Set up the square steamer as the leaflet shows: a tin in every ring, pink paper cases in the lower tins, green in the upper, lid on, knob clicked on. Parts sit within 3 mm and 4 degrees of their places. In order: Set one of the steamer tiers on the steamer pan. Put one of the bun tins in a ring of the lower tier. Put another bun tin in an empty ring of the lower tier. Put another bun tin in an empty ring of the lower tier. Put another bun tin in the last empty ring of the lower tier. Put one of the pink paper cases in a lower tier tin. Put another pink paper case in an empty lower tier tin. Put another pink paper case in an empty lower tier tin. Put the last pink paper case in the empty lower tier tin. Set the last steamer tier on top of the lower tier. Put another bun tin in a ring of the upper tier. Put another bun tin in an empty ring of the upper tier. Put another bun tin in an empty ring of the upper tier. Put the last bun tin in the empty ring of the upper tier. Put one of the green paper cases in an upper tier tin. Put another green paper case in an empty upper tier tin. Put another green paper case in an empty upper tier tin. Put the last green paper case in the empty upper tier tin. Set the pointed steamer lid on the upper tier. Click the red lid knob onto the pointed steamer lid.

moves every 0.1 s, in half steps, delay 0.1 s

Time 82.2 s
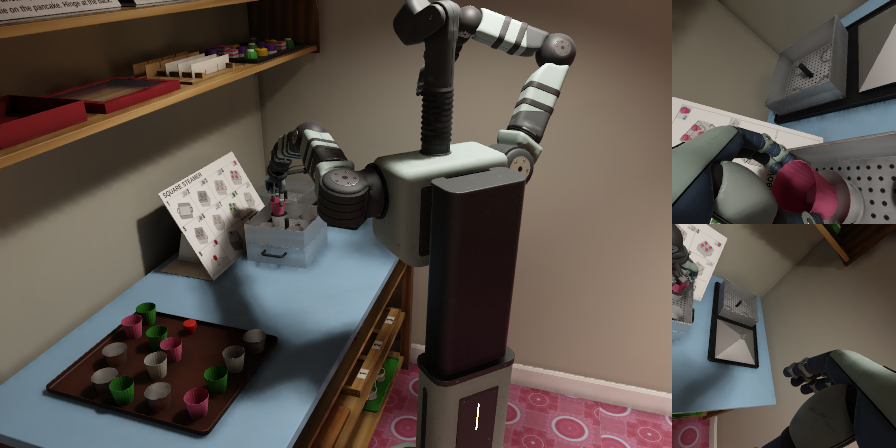C525 R564584644500600500458500591081t513490603i518589604m503590605r489590602e632552599 L450677682499600500541500409044t512491605i520435606m505434605r491467555e484601597

L502534499
L502530501
L501526498
L501520496t500499500m500501500
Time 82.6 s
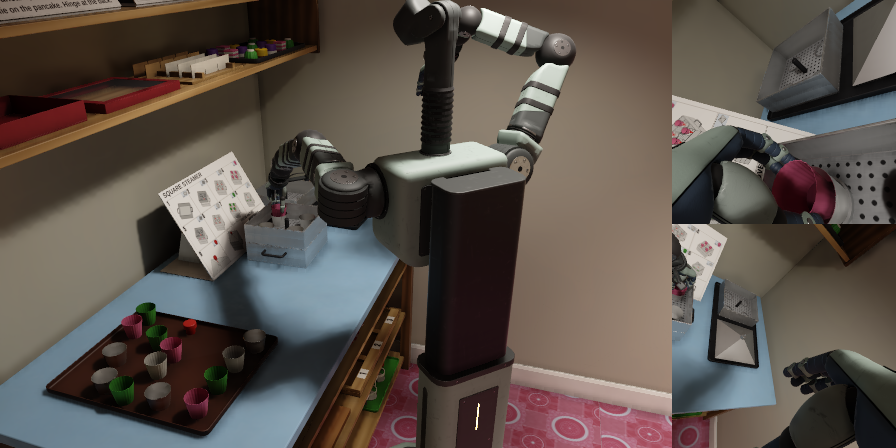C525 R564584644500600499458500591081t513490603i518589604m503590605r489590602e632552599 L451683683500600500541500409044t512491605i520435606m505434605r491467555e483606597

L501510496i500501500
L501504496t500501500i500499500m500499500
hold
L499500496t500501500i500498500m500499500
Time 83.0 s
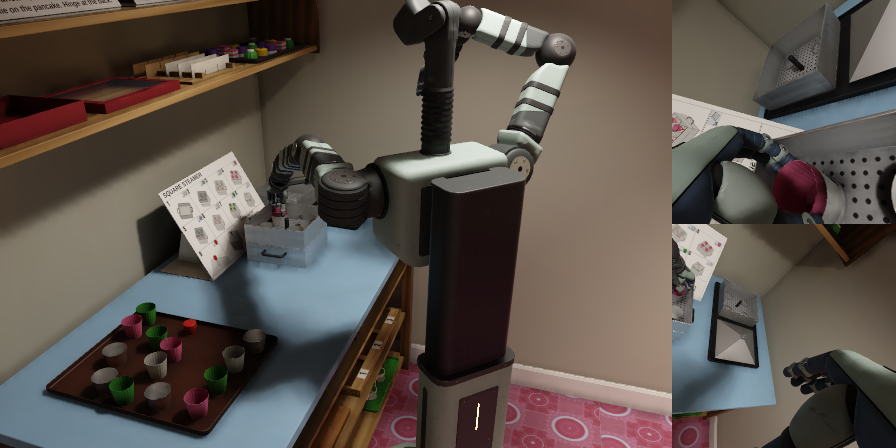C525 R564584644500600500458500591081t513490603i518589604m503590605r489590602e632552599 L451685683500600500541500409045t512492605i520434606m505433606r491467555e483608597

Lt500501500m500498500
Lt500503500i500497500m500497500
Lt500504500i500494500m500495500
Lt500502500r500500501
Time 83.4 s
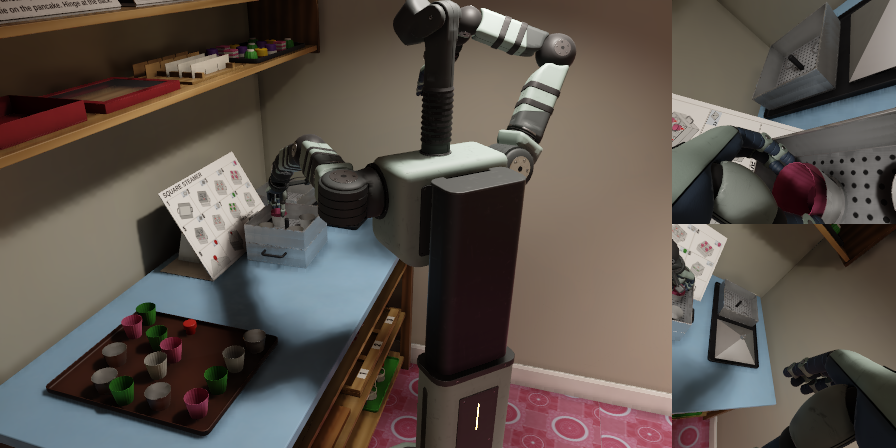C525 R564584644500600500458500591081t513490603i518589604m503590605r489590602e632552599 L451686683500600500541500409050t512494605i520432606m505431606r491467555e483609597

L501494496t501500500
L500470494t500501500i500497500m500497500
L499448487501498498500t500501500
L495450459500494500500t500501500
